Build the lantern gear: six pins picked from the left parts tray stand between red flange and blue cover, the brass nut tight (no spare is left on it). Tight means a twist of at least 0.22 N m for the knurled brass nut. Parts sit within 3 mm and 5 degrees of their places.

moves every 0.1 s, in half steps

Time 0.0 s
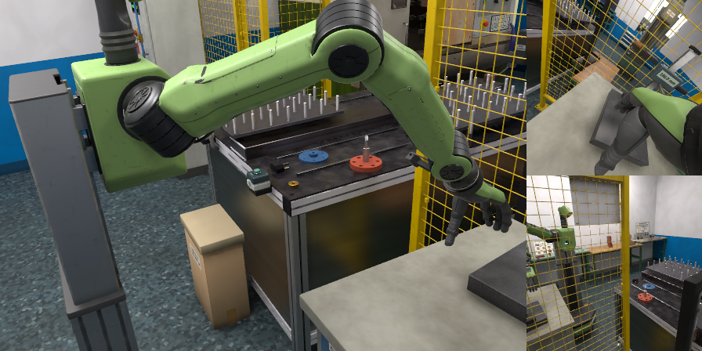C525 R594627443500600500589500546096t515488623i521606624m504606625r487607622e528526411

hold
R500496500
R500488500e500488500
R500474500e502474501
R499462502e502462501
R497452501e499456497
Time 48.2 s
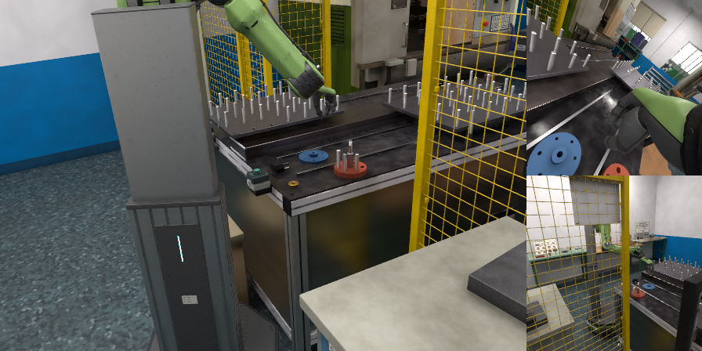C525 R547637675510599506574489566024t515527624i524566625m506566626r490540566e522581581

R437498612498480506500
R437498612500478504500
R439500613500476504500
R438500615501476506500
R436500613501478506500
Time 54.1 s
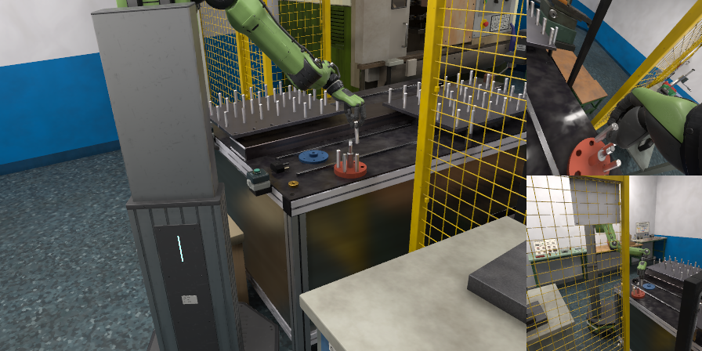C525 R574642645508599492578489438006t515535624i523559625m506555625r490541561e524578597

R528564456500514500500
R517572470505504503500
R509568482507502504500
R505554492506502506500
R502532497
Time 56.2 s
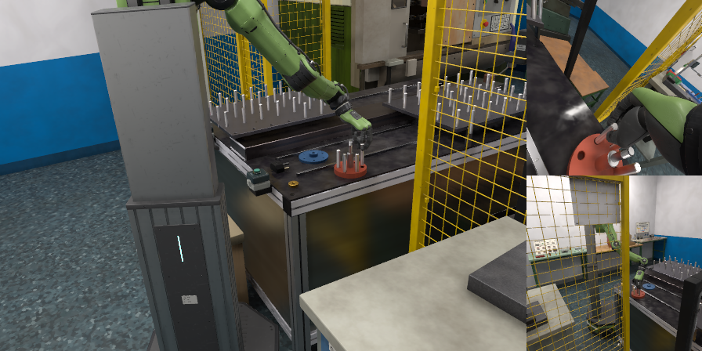C525 R578660640505600497576494435006t515535624i524559625m506555625r490541561e521580601

R501506498
R500508496
R502508494
R500510496
R501512498502500501500
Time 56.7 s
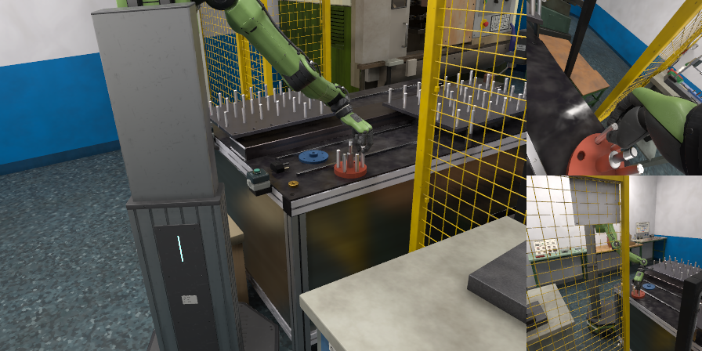C525 R578662639504600498576495435006t515535624i524559625m506555625r490541561e521580602

R500514500502500501500
R499508502502500501500
hold
hold
hold
R500500500t500502499
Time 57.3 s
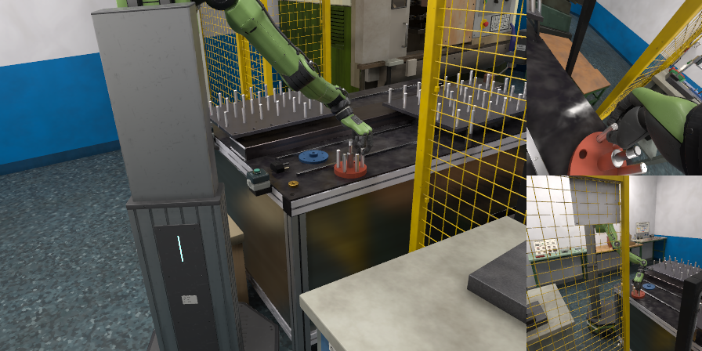C525 R578664639503600499576497435006t515535624i524559625m506555625r490541561e520580603

R500502500t500501500i500499500m500499500
R500500500t500499500i500501500m500501500
R500492500t500498500i500503500m500502500
R500472500498500496500t500497500i500504500m500504500
R499450502495498492500t500496500i500505500m500505500
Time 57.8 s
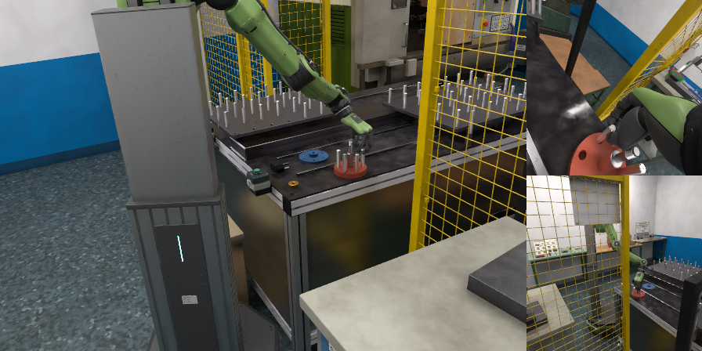C525 R578662639504600498576495435011t514533624i524561626m506557625r490541561e521580602

R497422501492496490500t500495500i500505500m500509500r500499502
R493404503490494489500r500499504
R475404520493492493500t501497500
R453420539496486500500r500500503
R430448560502466508500
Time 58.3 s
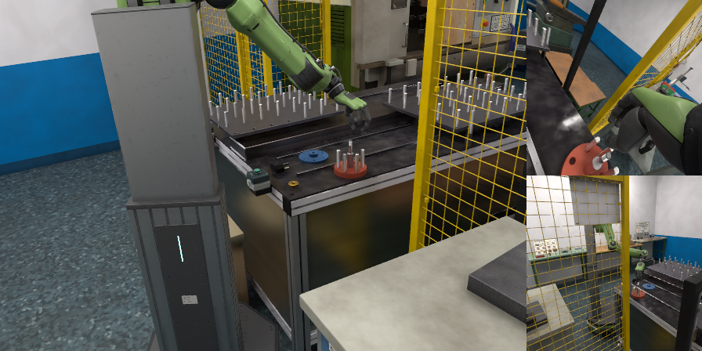C525 R574640643512599493580486441023t515528624i524566626m506566625r490540565e525578593

R413474575506442516500
R404490583509424520500
R405498584507418519500
R420504572503426514500
R436506559502438508500
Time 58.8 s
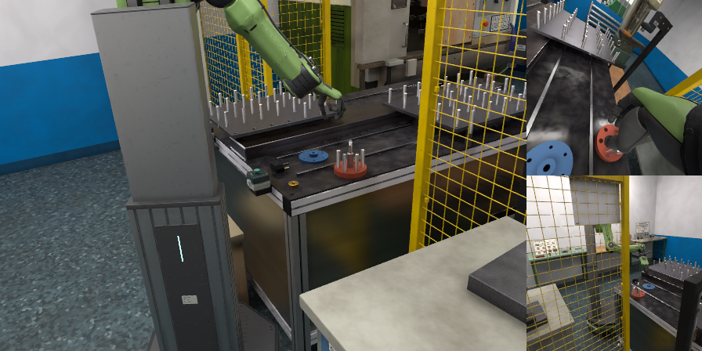C525 R551636662499600501600501498024t515527624i524566626m506566625r490540566e521582588

R444504550502442504500
R442502549503442502500
R427500562504432500500
R406500580504422498500
R397500589502422497500
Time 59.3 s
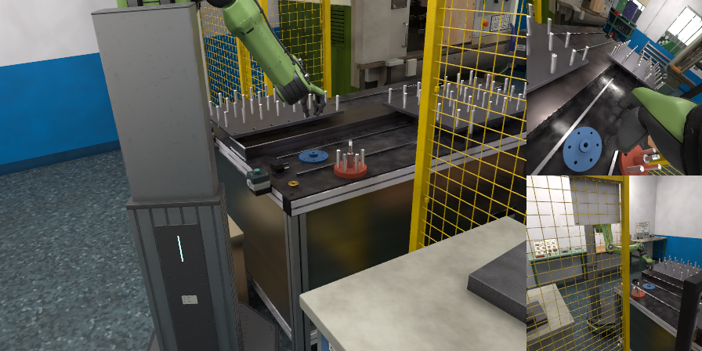C525 R534636678497600501584502555024t515527624i524566626m506566625r490540566e513587589

R395500592503430495500
R394502591503440495500
R395502589502448497500
R396500587502452497500
R395500589502454497500
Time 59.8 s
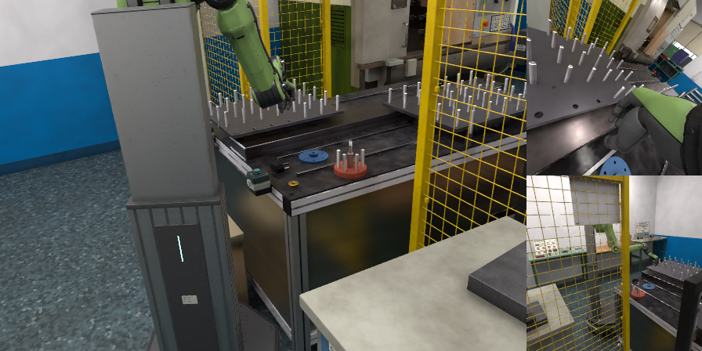C525 R507637701500600502544498590024t515527624i524566626m506566625r490540566e494593604

R393500588502458497500
R396500587501462498500
R396500587501464498500
R397500586501466498500
R402500582501468498500
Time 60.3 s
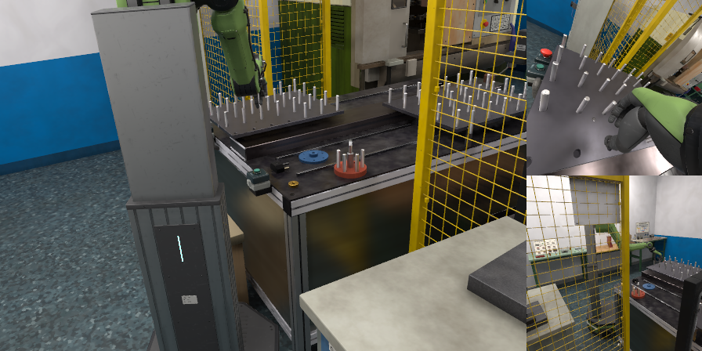C525 R480637724502600503510497599024t515527624i524566626m506566625r490540566e477588625

R412504574501474498500
R434520555500482500500
R456540536500490500500
R477548516502496501500
R492544505
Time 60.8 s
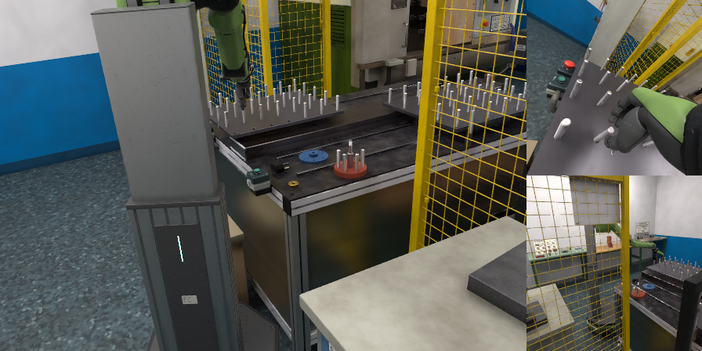C525 R465644737502600503495497600024t515527624i524566626m506566625r490540566e469576641

R500528500
R500510500500500500500
R500500500
hold
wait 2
Rt500505500i500494500m500495500
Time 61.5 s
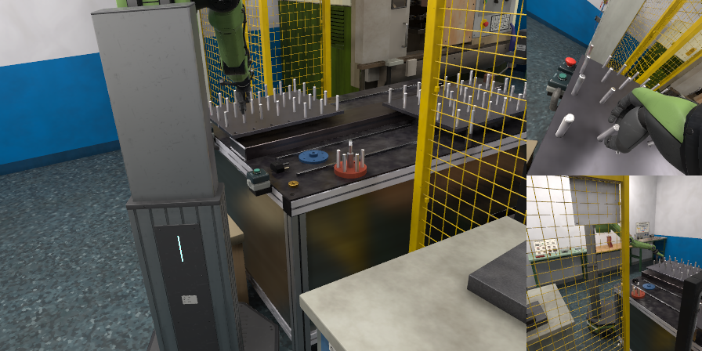C525 R465647737502600504495497600024t515527624i524566626m506566625r490540566e469575642

hold
Ri500494500m500495500
Rt500504500i500494500m500495500
Rt500504500i500494500m500495500
Rt500504500i500494500m500495500
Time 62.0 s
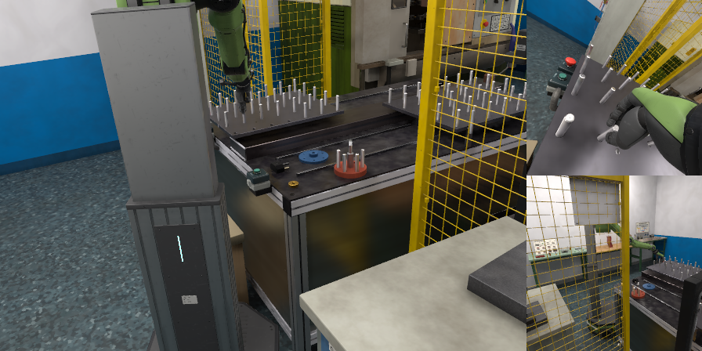C525 R465647737502600504495497600009t515534624i524557626m506559626r490540566e469575642

Rt500499500i500494500m500499500
Rt500504499i499498499m500498499r500500499
Rt500505498m500498498r500500497
Rt500507499i499499499m500496499
R500488500r500500497
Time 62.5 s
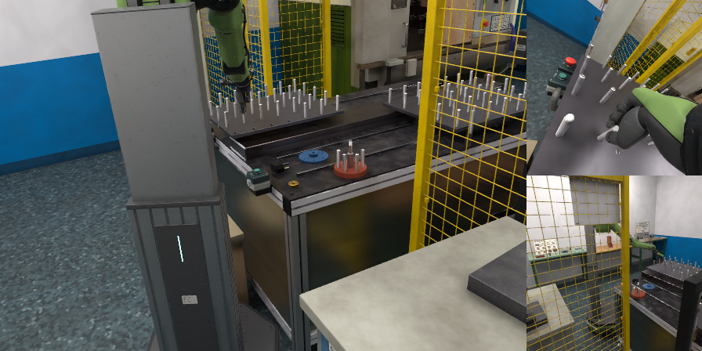C525 R465647737502600504495497600007t515534624i523554626m507558626r490540564e469575642

R500470500i500497499r500501498
R505456496r500501498
R513452487500502500500
R532462473500508500500
R553480458500514500500
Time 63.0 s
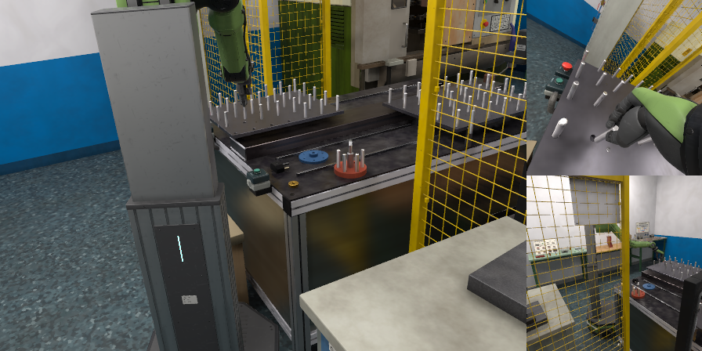C525 R468638734502600504498496600006t515534625i524553625m507558626r490541561e470581636

R570496443500520500500
R581498433500524500500
R589500429500526500500
R590500427500528500500
R590500427498528499500
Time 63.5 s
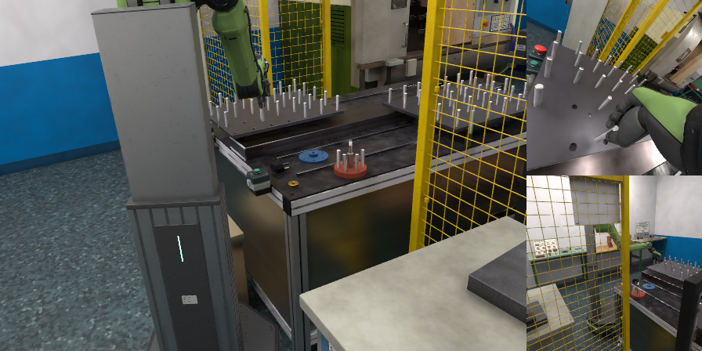C525 R489637717503600504519496598006t515534625i524553625m507558626r490541561e482591618

R592500428498530499500t501506498i500499500m499495498
R592500428500532500500
R592500428500532500500
R592498428500532500500
R592498428498534499500
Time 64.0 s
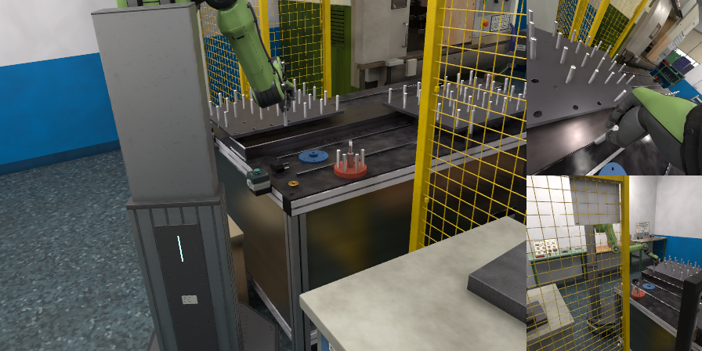C525 R512637699503600503546496589005t516535625i524554626m506557626r490541561e498592601

R590500427498536499500
R590500427498538499500
R592500428500540500500
R592498428501542498500
R590498427499544497500
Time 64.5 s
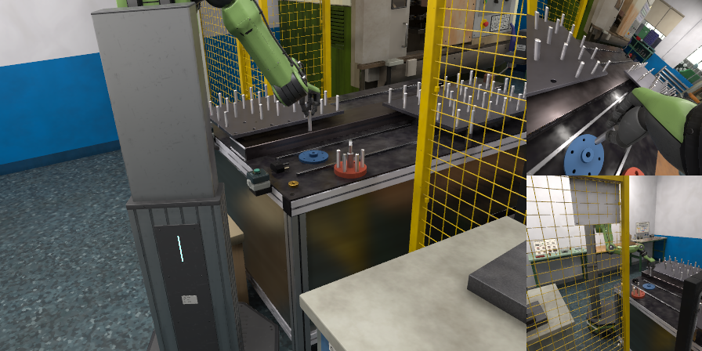C525 R536637680504600502573496568005t516535625i524554626m506557626r490541561e514586588

R588498426499544497500
R587498428500544496500
R586498429500544493500
R583502430500544493500t499505498m500495497
R578510434500540493500
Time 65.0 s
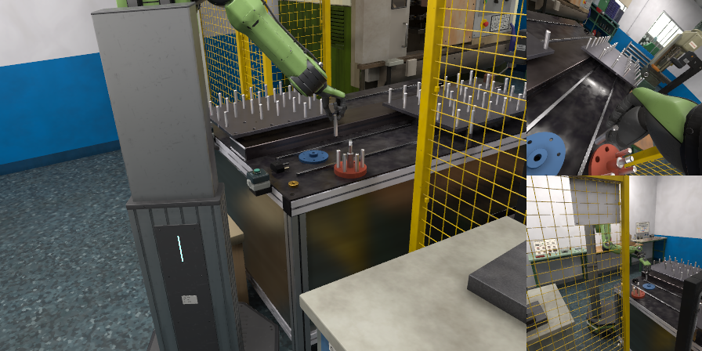C525 R558638661509600500594492534005t516535624i524554626m506557626r490541561e527577579

R570526440499530494500
R558546451501514498500
R544562464501500503500
R530572479501492506500
R515568491500488507500
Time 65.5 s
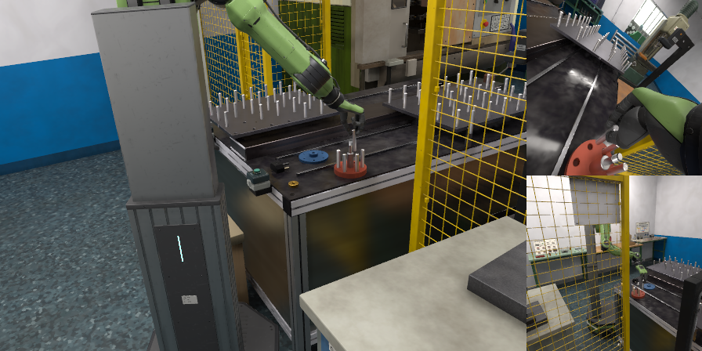C525 R572649650510600499597491522005t516535624i524553626m506557626r490541561e527576577

R507554497498490506500
R503532499500494504500
R500514500
hold
hold
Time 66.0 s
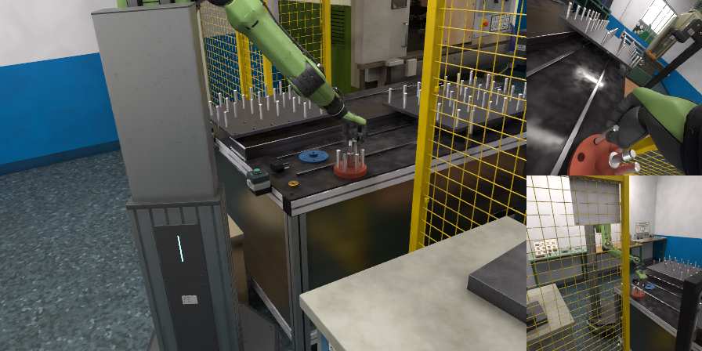C525 R573659650506600499596495528005t516535624i524553626m506557626r490541561e525579580

hold
hold
hold
R499498502500498500500
R498500503
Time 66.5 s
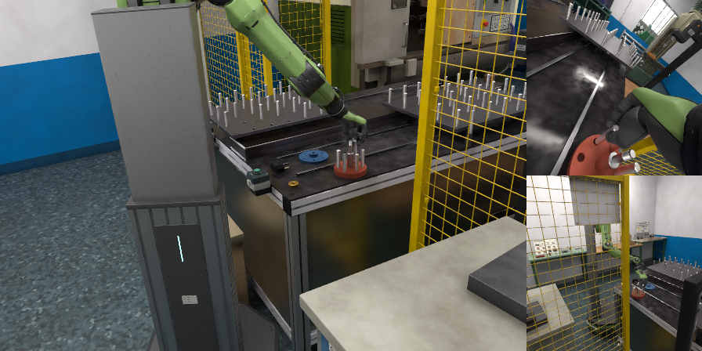C525 R573659650506600499596495528005t516535624i524553626m506557626r490541561e525579580

R499502502
R500504500
R503506499500498500500
R503508499
R503508499
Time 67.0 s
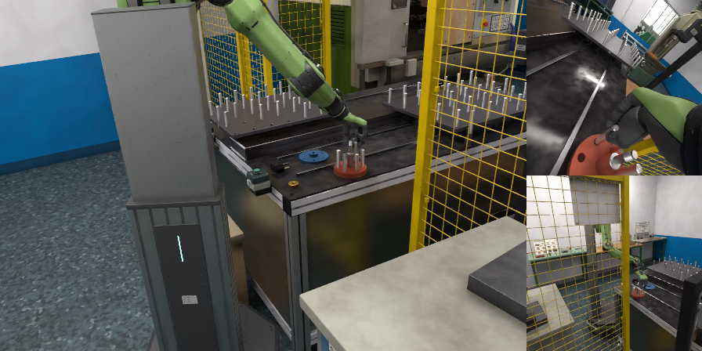C525 R574661650505600499595495530005t516535624i524553626m506557626r490541561e524579581

R503510499
R501512498500498500500
R498512499500496500500
R498508499500498500500t498505499m500496498
R499502502
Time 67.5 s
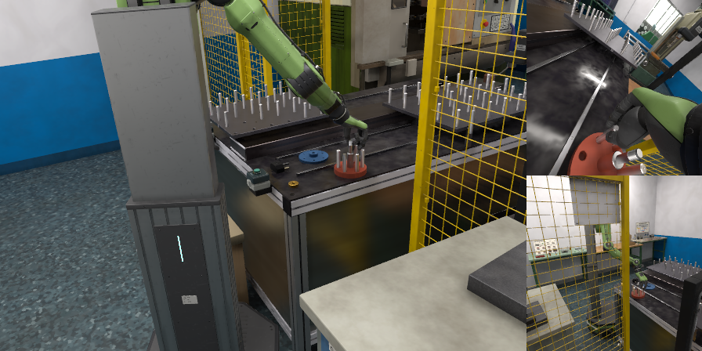C525 R574664650504600499595496531006t515534624i524553626m506557626r490541561e523580582

R499500502500500500500
R500498500
R500500500t500504499m500497499
Rt500501500m500499500
Rt500499500i500501500m500501500
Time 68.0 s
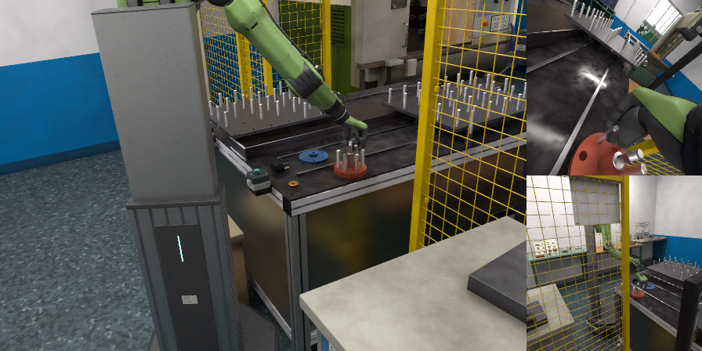C525 R574664650504600499595496531007t514534625i524553626m506558626r490541561e523580582

Rt500498500i500503500m500502500
R500492500t500497500i500504500m500503499
R500472500499506497500t500496500i500505500m500504500
R498450499500512496500t500494500i500511500m500507500r500499502
R496422500501516491500t501496500m500505500r500499504
